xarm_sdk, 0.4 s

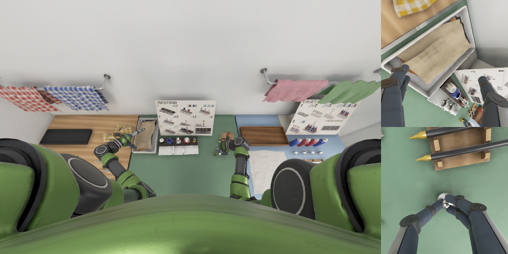R 365 -230 30, 0 0 -100, -26 -97 0, 3, tips 0 -11 146, 12 9 147, -12 10 147. L 435 369 127, 47 -32 -83, 64 -53 56, 126, tips 0 75 145, 12 -74 147, -12 -74 147. Base. Head 0 63. Camera 95 1 959, 46 0 -89, 0 -100 0
right.set_servo_cartesian([365.1, -230.0, 30.4, -179.8, -0.1, -15.1])
right.set_gripper_position(24)
right.move_thumb(0.0, -11.1, 146.0)
right.move_index(11.5, 9.4, 147.0)
right.move_middle(-11.5, 9.6, 146.9)
left.set_servo_cartesian([434.9, 369.1, 127.3, 145.9, -2.6, 52.1])
left.set_gripper_position(850)
left.move_thumb(0.0, 75.4, 145.5)
left.move_index(11.5, -74.3, 146.5)
left.move_middle(-11.5, -74.2, 146.6)
base.move(0.0, 0.0, 0.0)
head.move(0.1, 62.7)

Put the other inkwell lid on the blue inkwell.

right.set_servo_cartesian([367.5, -221.4, 62.7, -179.7, -0.1, -15.1])
right.set_gripper_position(2)
right.move_thumb(0.0, -5.9, 144.2)
right.move_index(11.5, 6.4, 145.5)
right.move_middle(-11.5, 5.7, 145.6)
left.set_servo_cartesian([435.1, 369.0, 127.3, 145.9, -2.6, 52.1])
left.move_thumb(0.0, 75.2, 145.0)
left.move_index(11.5, -73.5, 146.4)
left.move_middle(-11.5, -74.1, 146.7)
base.move(-0.2, -0.1, 0.0)
